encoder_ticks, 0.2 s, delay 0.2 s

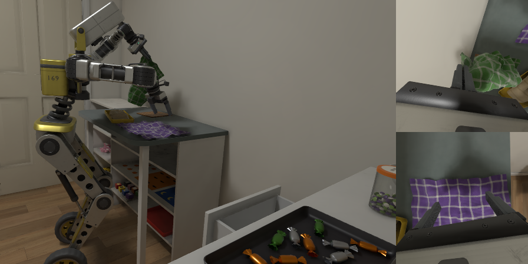R joints 88 35 -93 117 63 -73 53, 450 -55 897, 42 19 -89, 53 -85 7, 106. L joints 138 51 -91 125 85 -105 -2, 404 230 1191, 71 29 -64, -60 -24 -76, 3. Torso joints 350. Base. Camera 161 -1490 1142, 32 92 -23, 95 -31 7
3054,2449,994,3384,2768,1213,2654,106,3614,2631,1018,3468,3012,849,2022,3,350,0,0,2048

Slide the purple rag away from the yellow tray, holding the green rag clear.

2953,2436,955,3403,2564,1240,2828,106,3614,2630,1017,3469,3011,849,2022,0,350,0,0,2048
